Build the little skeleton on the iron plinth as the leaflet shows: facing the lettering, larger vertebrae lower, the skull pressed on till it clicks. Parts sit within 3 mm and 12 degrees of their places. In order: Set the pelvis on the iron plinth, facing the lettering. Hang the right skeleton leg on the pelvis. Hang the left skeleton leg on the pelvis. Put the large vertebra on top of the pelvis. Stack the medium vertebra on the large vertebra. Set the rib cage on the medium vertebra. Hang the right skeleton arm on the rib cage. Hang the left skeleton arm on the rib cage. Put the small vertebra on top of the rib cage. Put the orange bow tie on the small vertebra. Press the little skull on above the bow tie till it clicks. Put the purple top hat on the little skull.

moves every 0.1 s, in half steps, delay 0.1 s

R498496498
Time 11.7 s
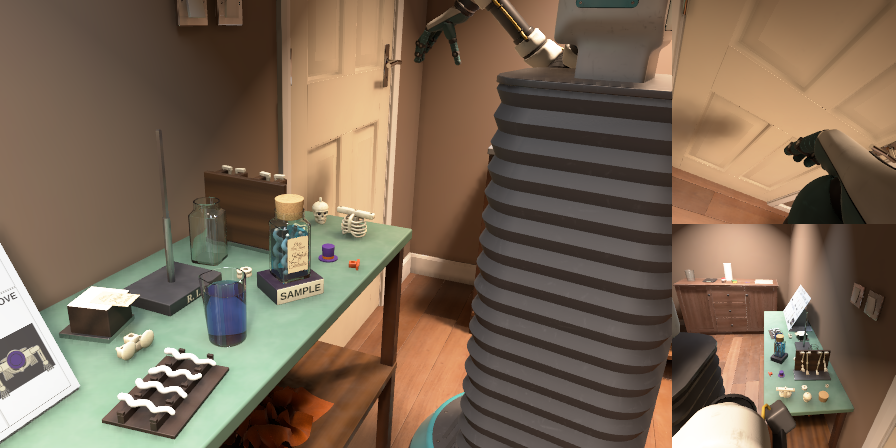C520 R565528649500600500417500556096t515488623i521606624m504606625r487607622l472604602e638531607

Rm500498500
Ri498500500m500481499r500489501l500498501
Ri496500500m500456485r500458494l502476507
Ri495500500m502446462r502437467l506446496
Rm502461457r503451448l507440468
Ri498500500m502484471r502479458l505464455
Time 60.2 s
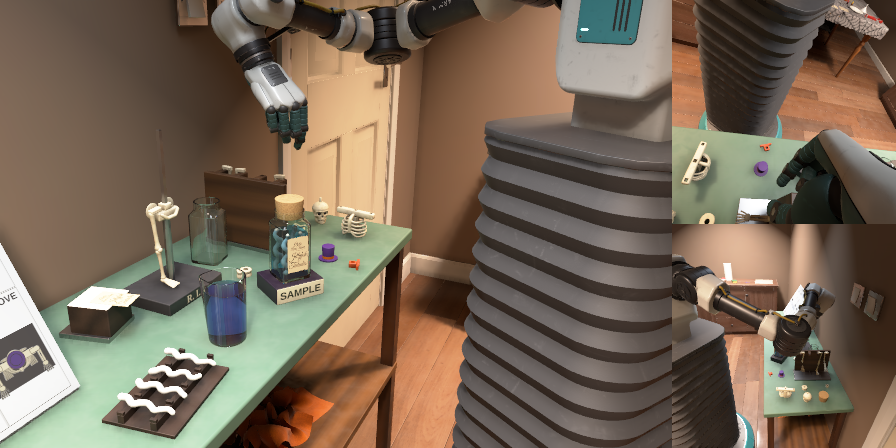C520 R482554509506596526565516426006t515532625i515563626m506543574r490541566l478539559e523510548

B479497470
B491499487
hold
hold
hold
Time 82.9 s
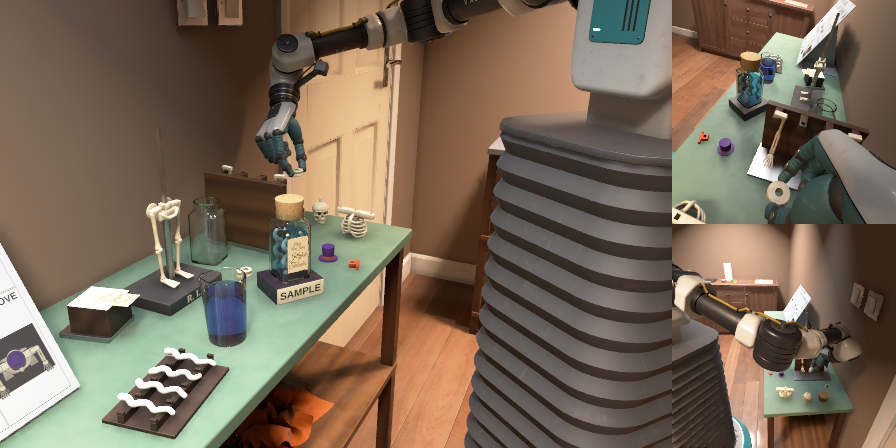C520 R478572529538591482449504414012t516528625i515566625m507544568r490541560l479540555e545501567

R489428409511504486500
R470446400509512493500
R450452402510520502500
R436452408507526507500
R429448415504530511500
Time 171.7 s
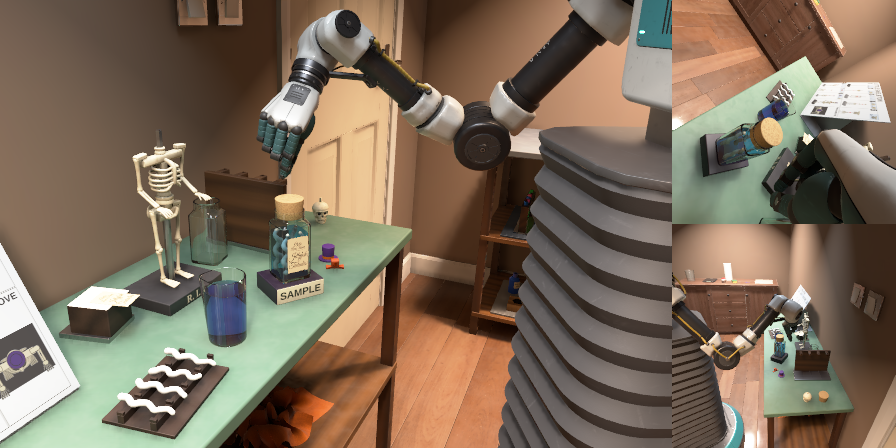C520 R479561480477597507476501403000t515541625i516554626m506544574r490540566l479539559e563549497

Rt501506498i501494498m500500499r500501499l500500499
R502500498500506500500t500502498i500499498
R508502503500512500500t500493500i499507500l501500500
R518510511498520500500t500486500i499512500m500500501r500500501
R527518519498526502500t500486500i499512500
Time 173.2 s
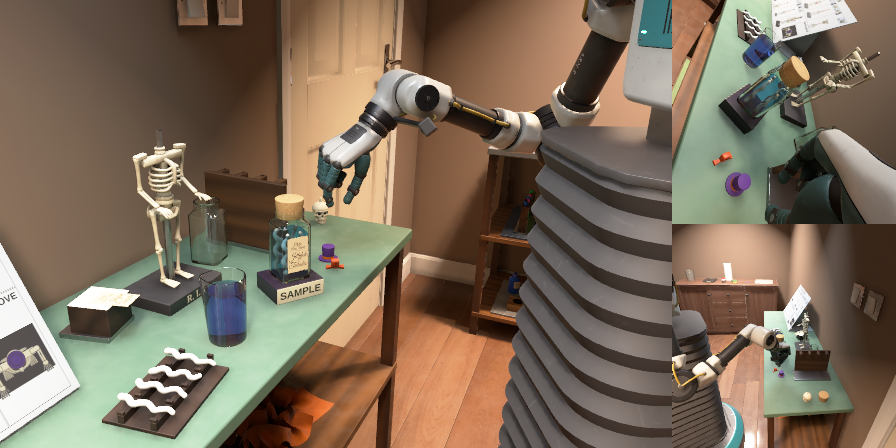C520 R502580498484597516419496441014t515526624i516566625m506544575r490541566l479539560e603552516

R538530525500542500500
R535526522500542500500
R531524519500540500500
R528522515500538502500
R520516512500532502500
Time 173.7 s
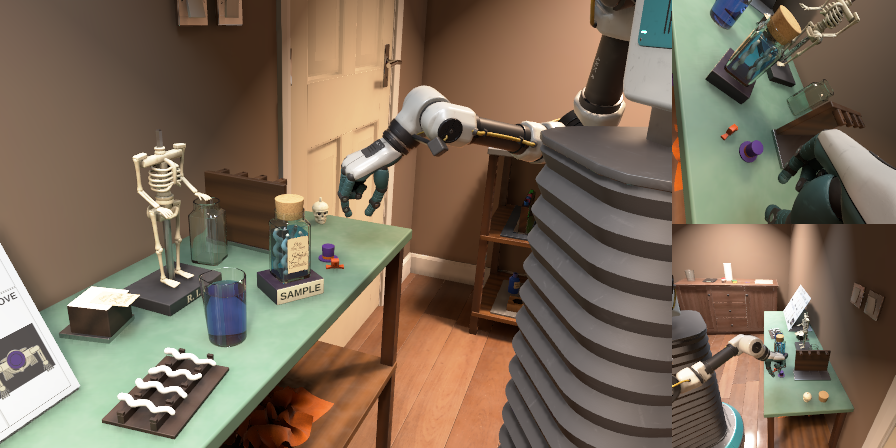C520 R511588505490598520403495474014t515526624i516566625m506544575r490541566l479539560e617553512

R513510506500528500500
R508504503500522500500
R502502500500518500500
R500500500500510500500
hold
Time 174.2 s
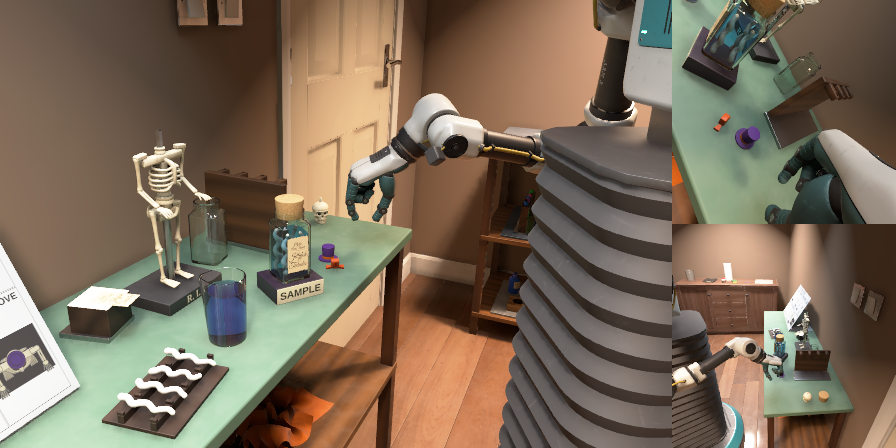C520 R514590506493598520400494492014t515526624i516566625m506544575r490541566l479539560e619557505

hold
hold
B504507500
B510521500
B517536501
B522544501
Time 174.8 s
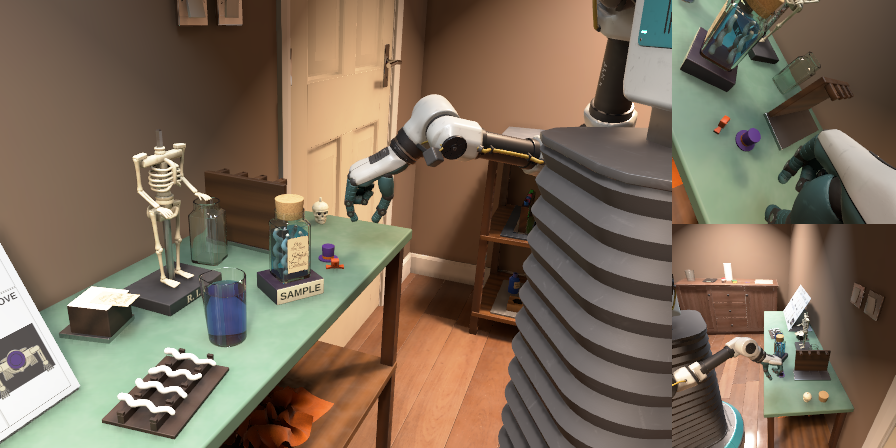C520 R512590502493598520400494492014t515526624i516566625m506544575r490541566l479539560e616557496

R496496487 B523546501
B520539500
B513526500
hold
hold
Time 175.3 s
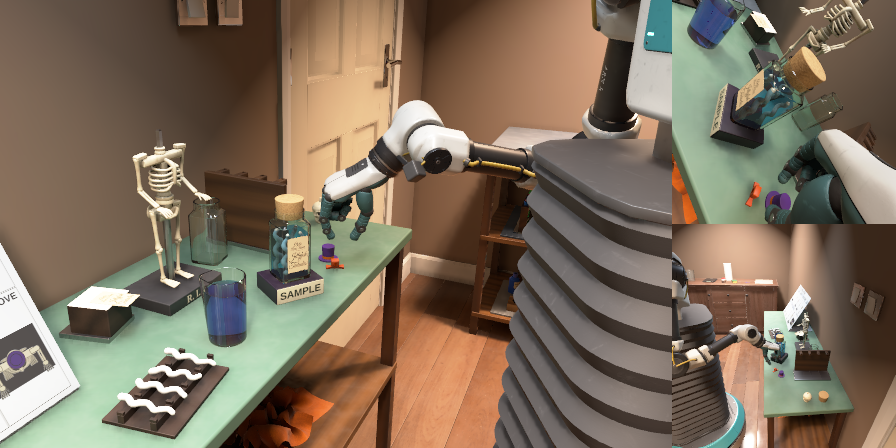C520 R502590479493597521400495492014t515526624i516566625m506544575r490541566l479539560e609556481

hold
hold
hold
hold
hold
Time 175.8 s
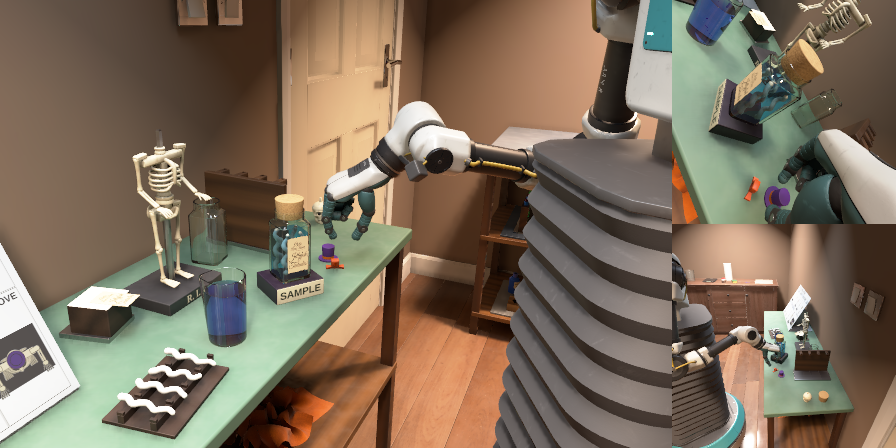C520 R503590482493598520400494492014t515526624i516566625m506544575r490541566l479539560e609557480

hold
hold
hold
hold
R497500495
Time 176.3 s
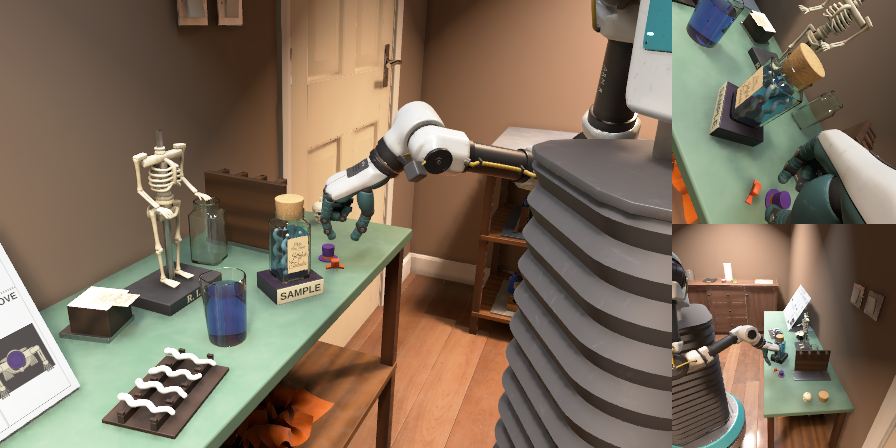C520 R503590481493598520400494492014t515526624i516566625m506544575r490541566l479539560e609557480

R492504497
hold
hold
hold
R495514493506500501500
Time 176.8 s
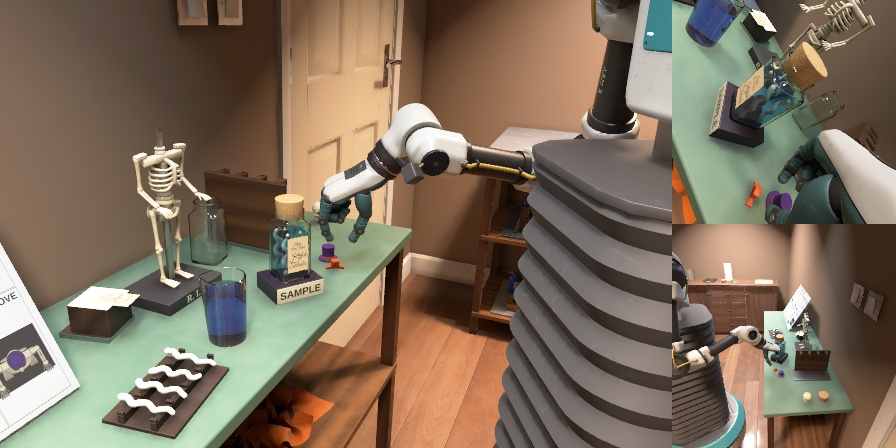C520 R502591481493598520400494492014t515526624i516566625m506544575r490541566l479539560e608557479

R491532490512502502500
R488544488514502500500
R489544492514500500500
R492538499510500502500
R495528503
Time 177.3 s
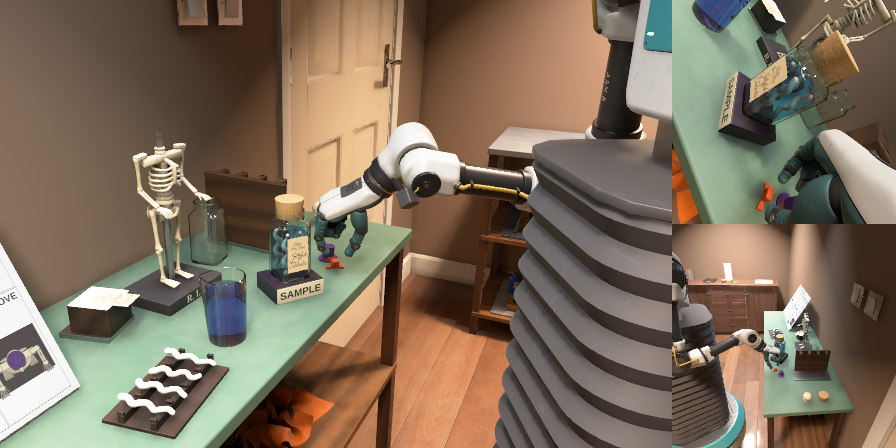C520 R500598480493596528400495492014t515526624i516566625m506544575r490541566l479539560e606562467

R498514502
R500504500500500500500
hold
hold
Rt500505500i500497500
hold
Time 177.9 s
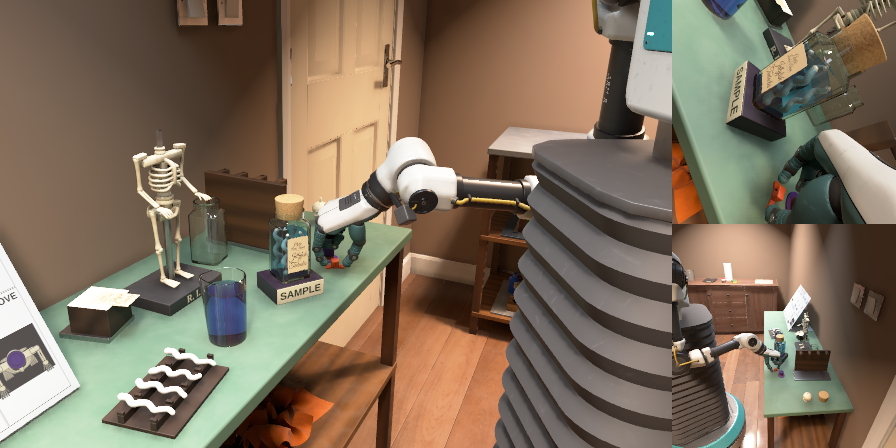C520 R500602480492595530400494492012t515528624i516566625m506544575r490541566l479539560e607562466

Rt500505500i500497500
Rt500504500i500496500
Rt500504500
Rt500504500i500496500
Rt500502500i500501500
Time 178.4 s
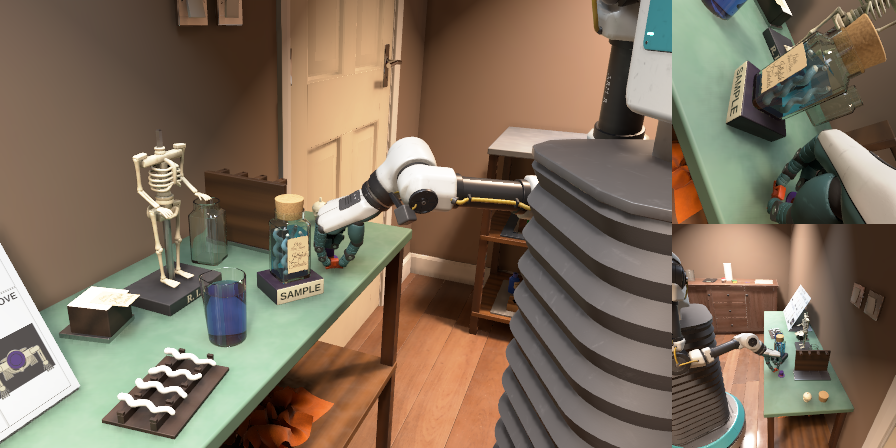C520 R500602480492595530400494492004t515534625i516562626m506544575r490541566l479539560e607562466

Rt500504499i500496499m500500499r500500499l500500499
Rt501507498i501493498m500500497r500500497l500500497
hold
R498488498t501508498i501493498m500500497r500500497l501500497
R500470498498500500500m500500497r500500497
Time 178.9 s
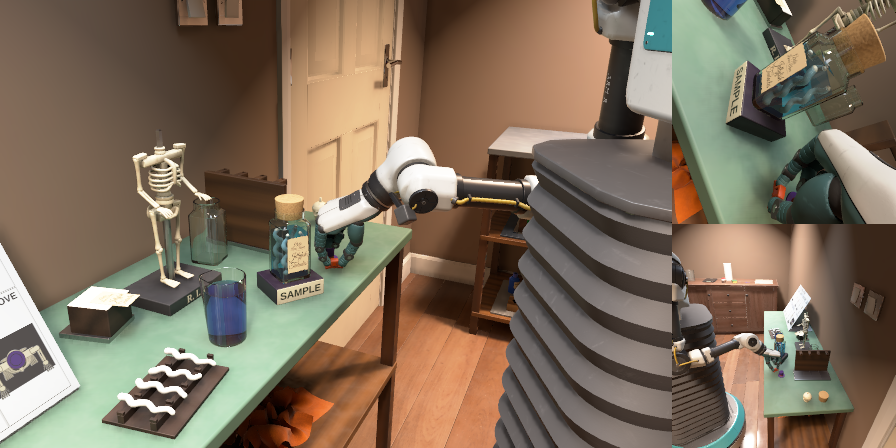C520 R500602480492595530400494492003t515534625i516560625m506544572r490540563l479539557e607562466

R502456502493500495500m500500497l500500498
R511452508486500487500m500500497r500500497l500500498
R515456517481500479500
R520460528480502472500m500500497r499501497l500501498
R518466538481502470500
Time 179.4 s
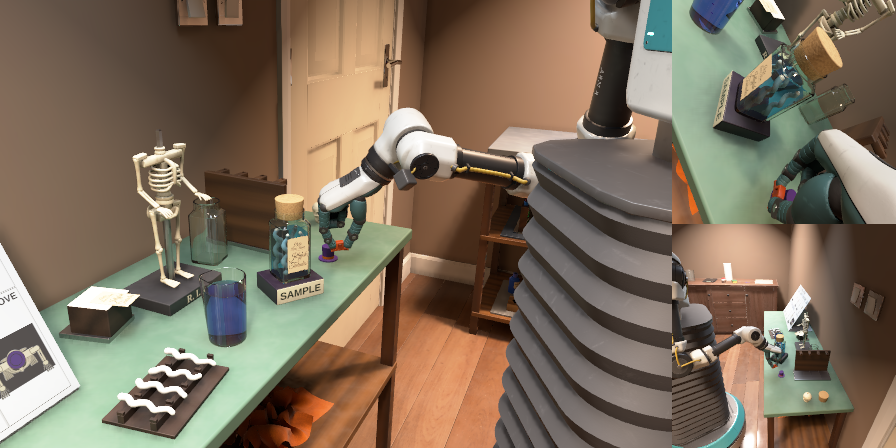C520 R503592483504598519400505493003t515535625i516560625m506544567r490541559l479540554e603556482

R515472545479504470500m500500497
R510480550476504474500
R505484552473506479500r500501499l500501499
R500490551468508486500
R496494548465510494500
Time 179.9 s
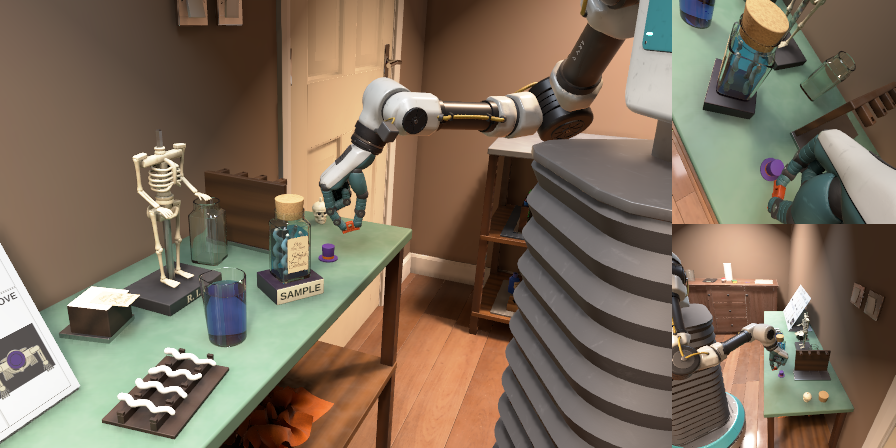C520 R506588494522597501403522493003t515535625i516560625m506544565r490542558l478541552e598538508

R492500545462510500500
R489504541463510506500
R486506536462508510500
R485510530463508512500
R484514524463508514500
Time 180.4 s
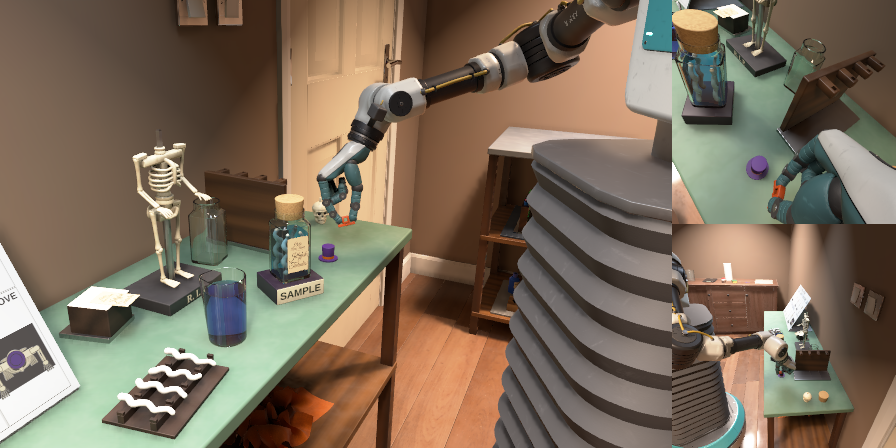C520 R503590504518593467402517493003t515535625i516560625m506544565r490542557l478542552e594513523

R483518517463506516500
R484522511463504516500
R483524503465504514500
R486524498467502513500
R489524496472502509500
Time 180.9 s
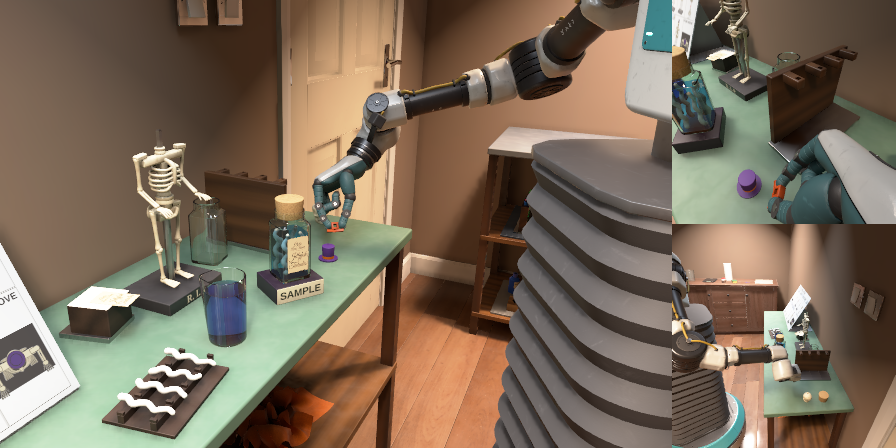C520 R499596506506580440400503495003t515535625i516560625m506544565r490542557l478542552e591524518

R492522497477500506500
R496522497484500501500
R500516498492500501500
hold
hold
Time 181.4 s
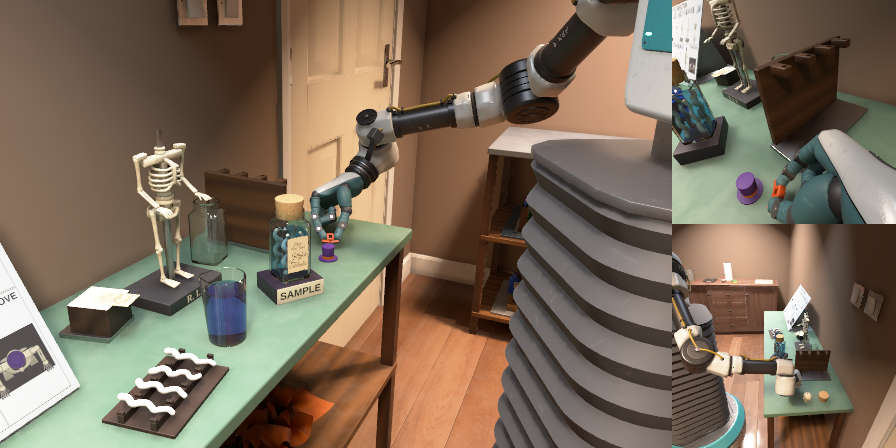C520 R497600505503572431400500495003t515535625i516560625m506544565r490542557l478542552e586531512

R501496496500500500500
hold
R500498498
R500502498501500494500
R498506498502500488500
R498508498
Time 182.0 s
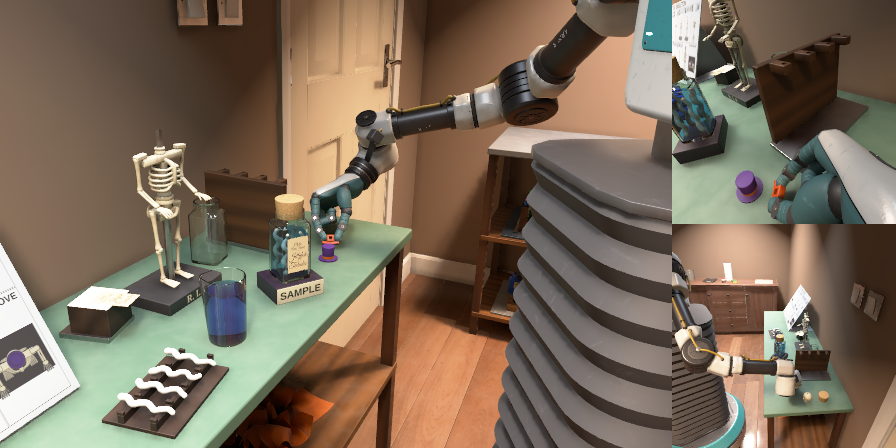C520 R497601505505572431400502495003t515535625i516560625m506544565r490542557l478542552e585532512

R500508498
R502508500
R500504502
R499502504
R499500504502498498500
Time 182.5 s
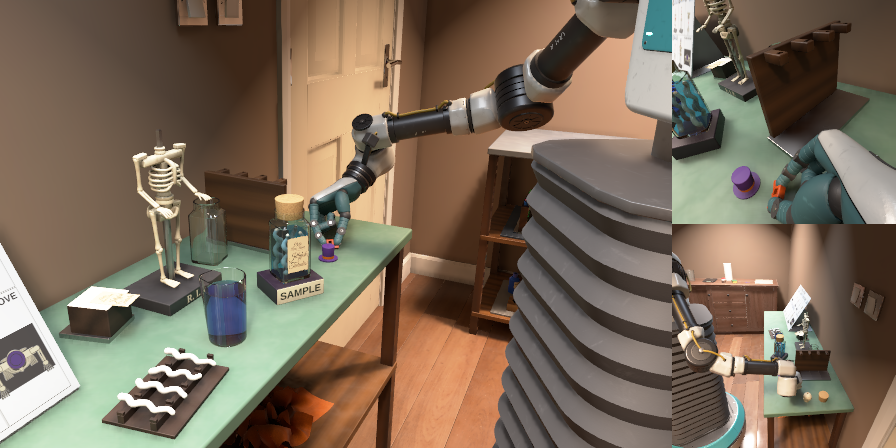C520 R497603506507572431400505495003t515534625i516560625m506544565r490542557l478542552e583534510

R499500504504498499500
R500500502510498500500
R502498500518498501500
R502494498526498502500
R503494496532498503500
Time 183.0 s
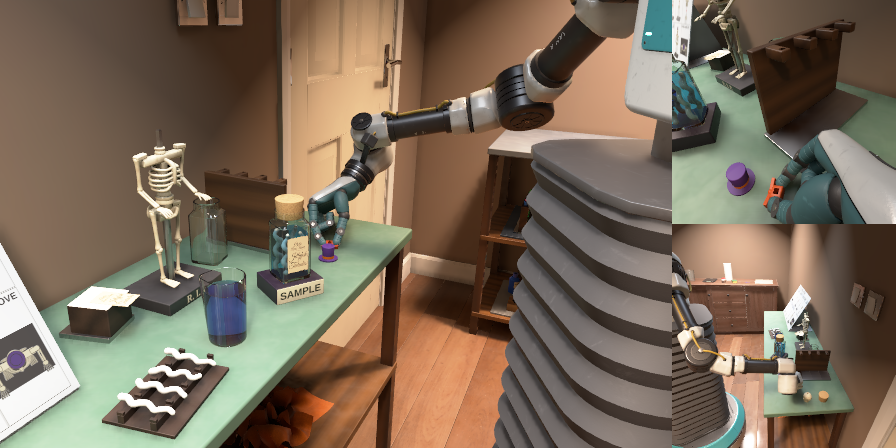C520 R497604507509578437400506493002t515535625i516560625m506544565r490542557l478542552e583534510

R501494494535498506500
R501494494535498506500
R501494494535498506500
R501496492536498504500
R501496494534500504500
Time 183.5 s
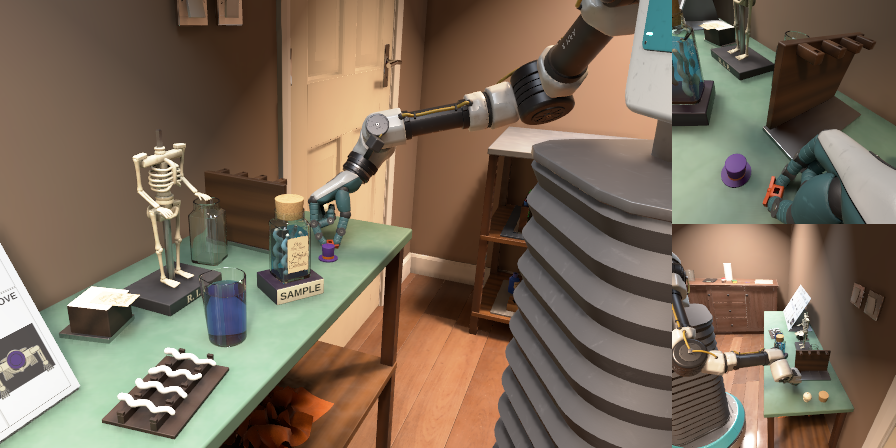C520 R497604507505594465400503493002t515535625i516560625m506544565r490542557l478542552e593531513

R501496494524500504500
hold
hold
hold
R501498496514500500500
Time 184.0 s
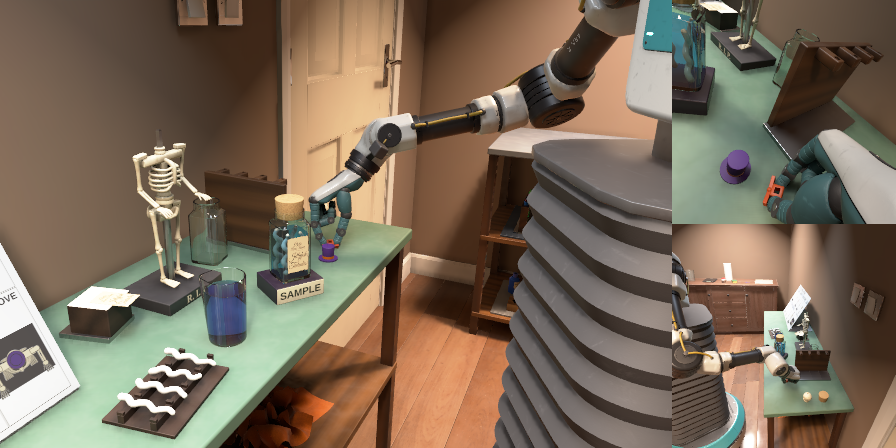C520 R497604507504597475400502493002t515535625i516560625m506544565r490542557l478542552e596532512

R501496494528498503500
R502496490536498504500
R502496490536498504500
R501498492536500504500
R499500494536498504500
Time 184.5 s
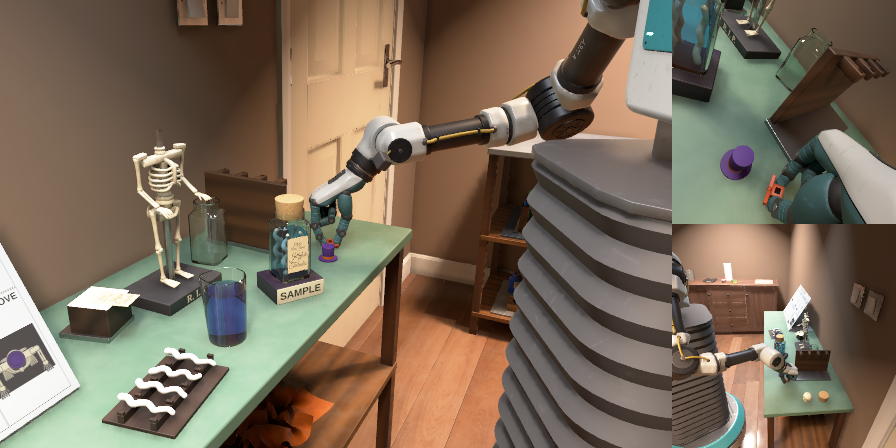C520 R497603507501600501400501493002t515535625i516560625m506544565r490542557l478542552e599539506

R499500492537498506500
R499500492537498506500
R501500492538500504500
R501500494536498504500
R501500494536498504500
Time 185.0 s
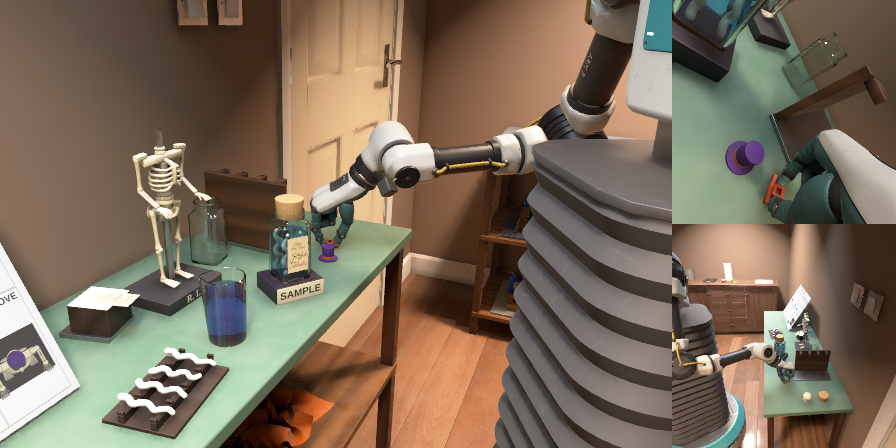C520 R497603507497595530400499492002t515535625i516560625m506544565r490542557l478542552e602550493

R501502494536498504500
R499502492536500504500
R499502494532500503500
R501500496522498502500
hold
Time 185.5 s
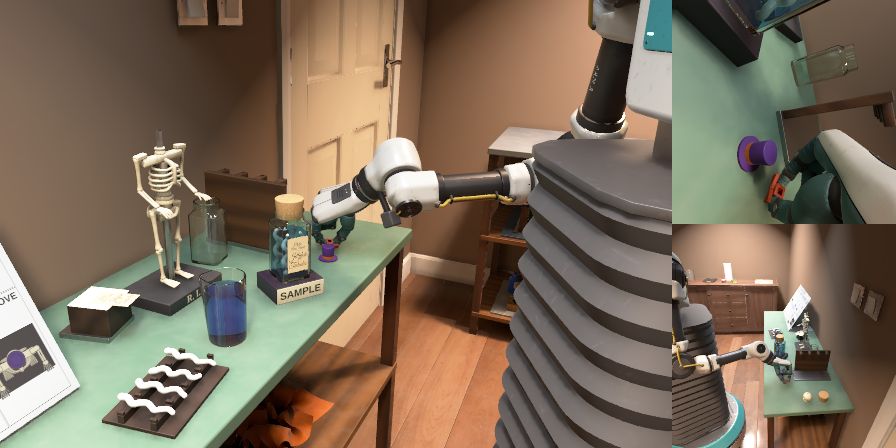C520 R497603506494585553400499491002t515535625i516560625m506544565r490542557l478542552e603557481

R500500500502500500500
hold
hold
R500480498500498500500
R501458496498496500500
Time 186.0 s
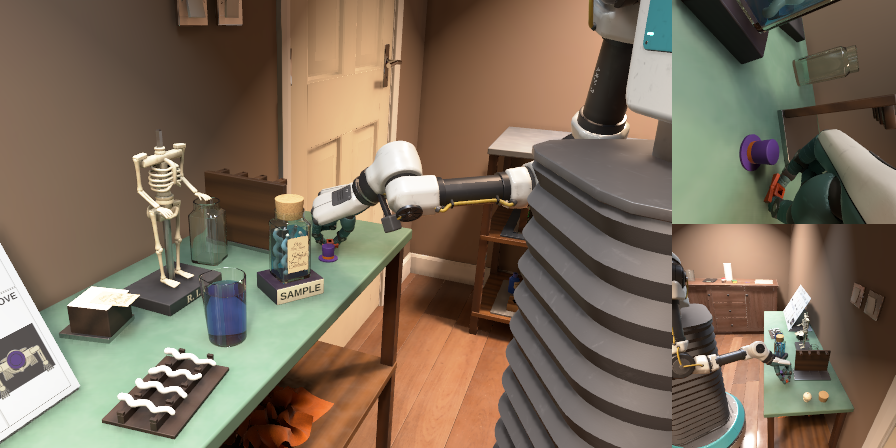C520 R497603506494584555400499490002t515535625i516560625m506544565r490542557l478542552e603558480

R507434493496492499500
R513426484492488497500
R511416471489480492500
R503412458486472487500
R484412449486466486500
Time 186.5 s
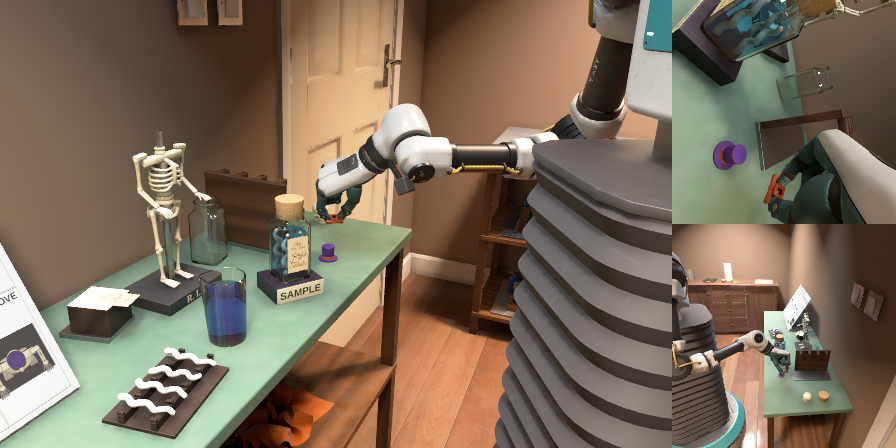C520 R499585502490587548403502477002t515535625i516560625m506544565r490542557l478542552e605548495

R467416446484464485500
R446416446484466487500
R434418448486466487500
R425422449488468490500
R421424450487470492500
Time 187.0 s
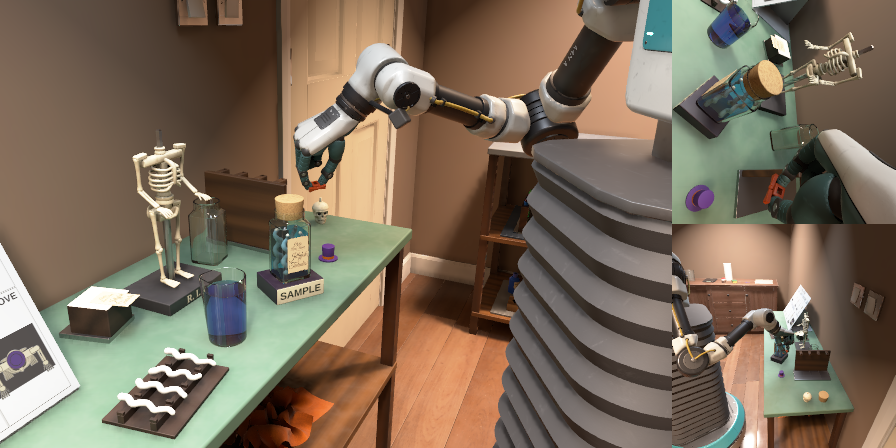C520 R486566489488593534414508450002t515535625i516560625m506544565r490542557l478542552e585545500

R419426452489472494500
R417428453491472494500
R417430453490472496500
R416430455490472496500
R414432455492474497500
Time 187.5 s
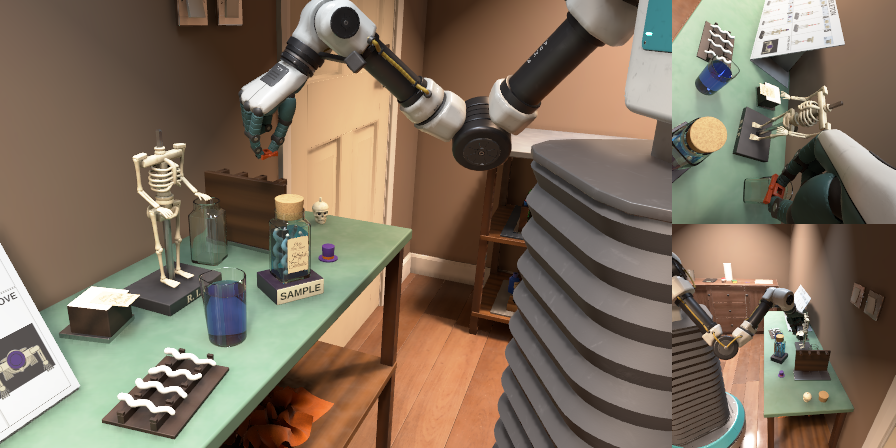C520 R468552479486596524427507432002t515535625i516560625m506544565r490542557l478542552e560546487

R417434453492476497500
R415436451492476499500
R417436451492476501500
R419442452492476501500
R425450451492478501500
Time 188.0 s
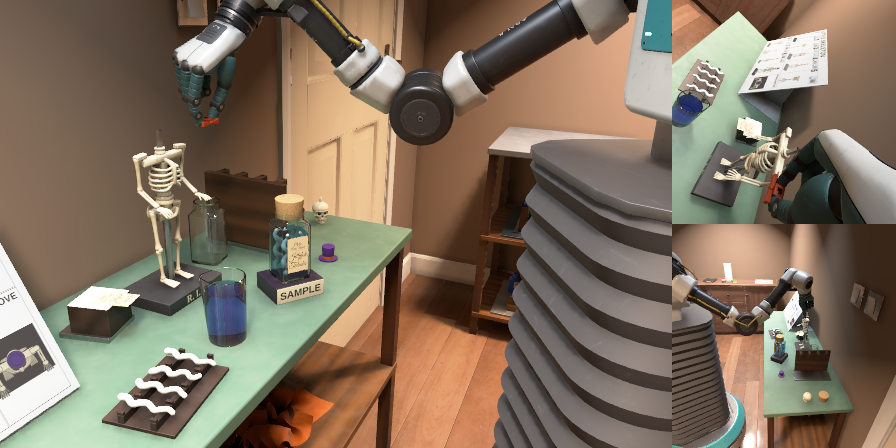C520 R445536466485598513445502417002t515535625i516560625m506544565r490542557l478542552e529529468

R437466455494480499500
R452480459496482499500
R473500469496486499500
R488514478496490499500
R498514489
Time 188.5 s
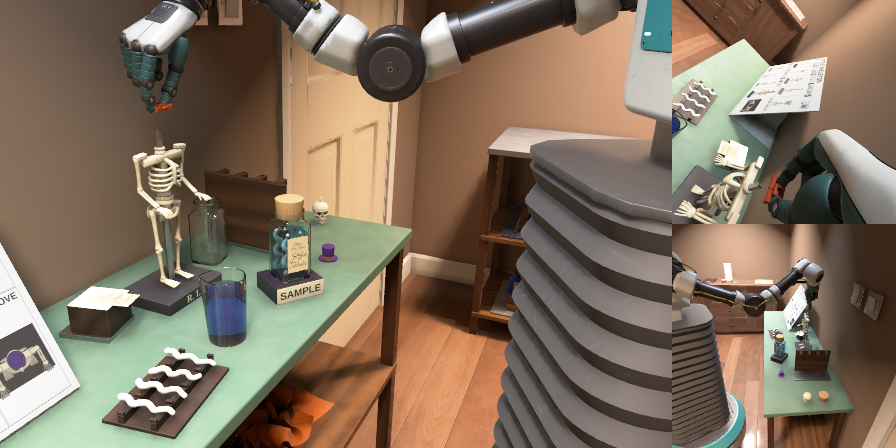C520 R434533457485599507457499410002t515535625i516560625m506544565r490542557l478542552e519516460

R501504496
hold
hold
hold
Rt502508497i501495499
R505496497
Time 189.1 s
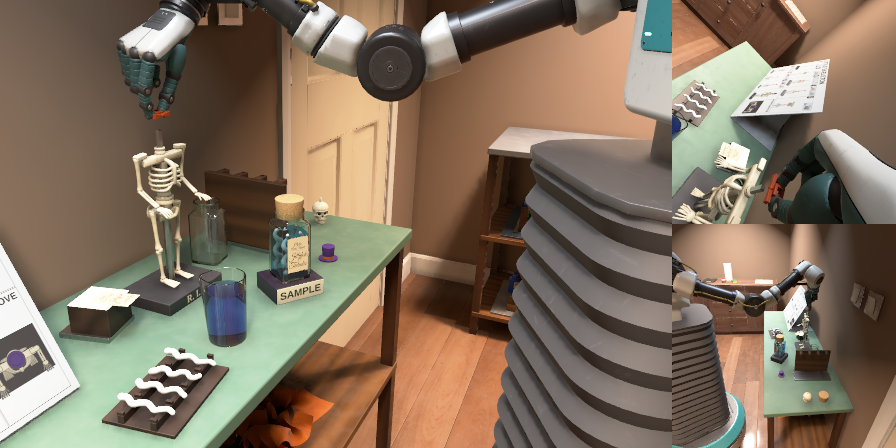C520 R434534457485599506458499409001t515536624i516561625m506544565r490542557l478542552e519516460

hold
Rt501506498i501493498
hold
hold
R505498497492496497500
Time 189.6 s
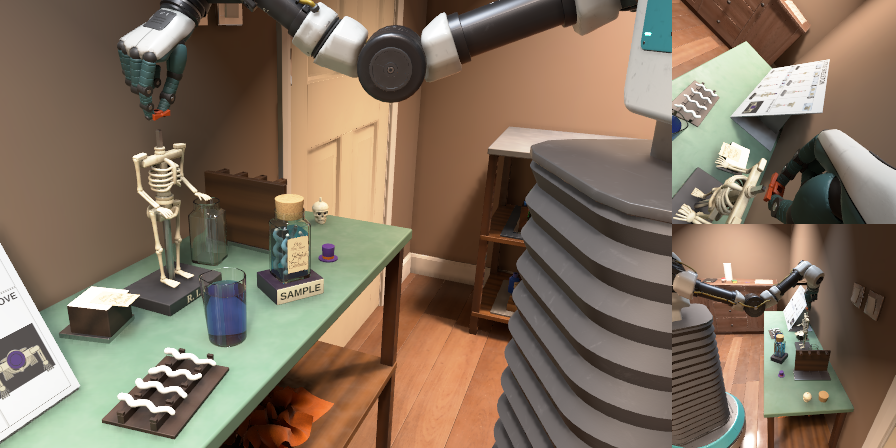C520 R434534457485599506458499409001t516536624i516561626m506544565r490542557l478542552e520516460

R505502497485494491500
R504506499480494488500
R502510498480494488500
R503512496
R503510496
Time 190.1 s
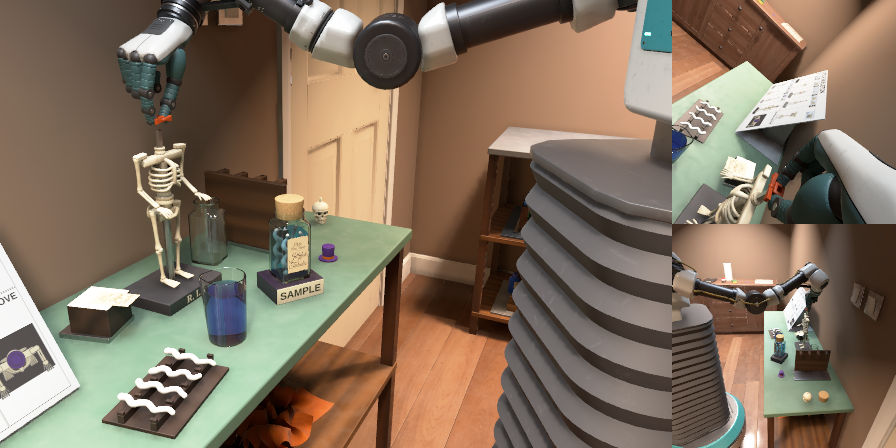C520 R434537456492599492462490408001t516536624i516561626m506544565r490542557l478542552e518511463

R503510496
R501506496500500500500
R501504496t500505499
R501502496
R503504496
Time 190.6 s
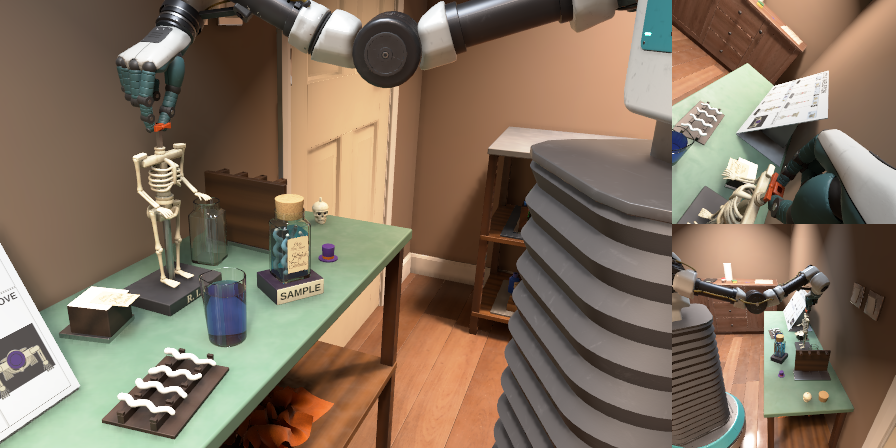C520 R434539456493599492462490408002t516536624i516561625m506544565r490542557l478542552e518511463

R502504498
hold
R502500498
hold
hold
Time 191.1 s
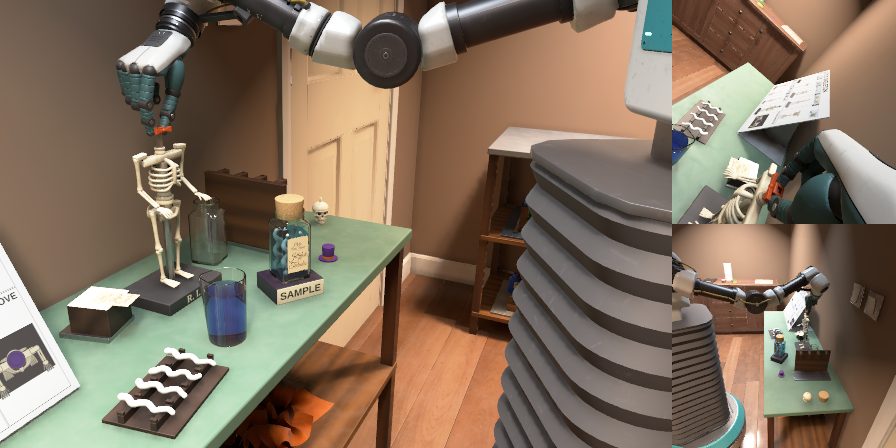C520 R434540455493599492462490408002t516536624i516561625m506544565r490542557l478542552e518512463

R505494497507500507500
R505496495514502513500
R505504495512502510500
R503514494507500505500
R503522496
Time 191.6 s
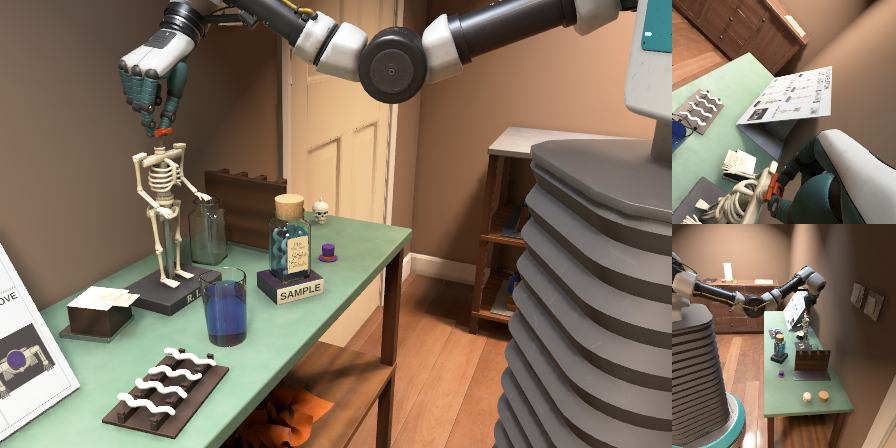C520 R434541455487599499461494408002t516536624i516561625m506544565r490542557l478542552e520517462

R502524498
R502516498
hold
hold
Rt499505499i500495499
Rt500502500i500498500
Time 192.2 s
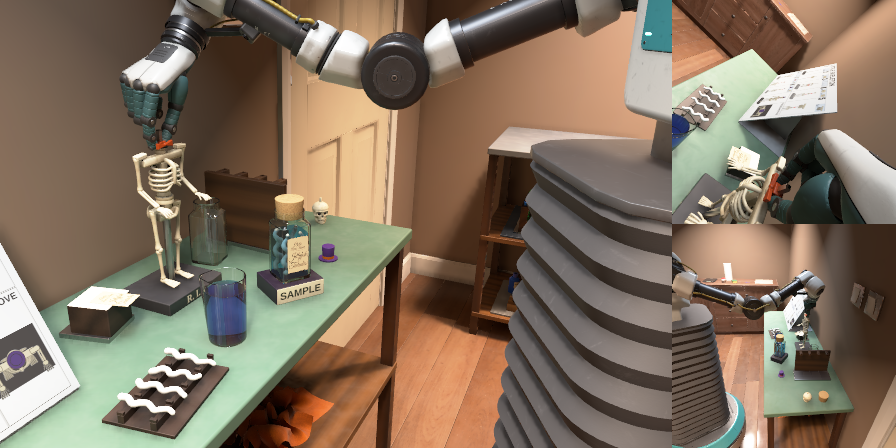C520 R434545455487599499462494408002t516535625i516561626m506544564r490542557l478542552e521519461

Rt500499500i500501500
Rt500497500i500503500
Rt500495500i500505500
Rt500492500i500506500m500499504r500499504l500500502
Rt500494500i499503500m500500504l501498505
Rt500497500l500499504
